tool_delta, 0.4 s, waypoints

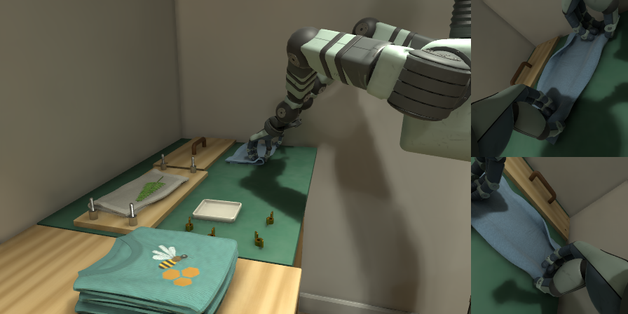R 144 356 1255, -3 100 3, -90 -4 44, 18, tips 13 23 105, 18 53 105, 3 53 105, -11 55 102. L 83 362 1101, -2 100 3, 80 4 -60, 21, tips 13 -22 105, 17 -56 105, 4 -55 105, -10 -53 103. Base. Camera 378, 0 31 95, 100 1 0

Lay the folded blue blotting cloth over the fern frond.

R500500506500500500486t499507500i500491500m500492500r500494500 L500502504499500500479t500492500i500509500m500508500r500509500 B500500500
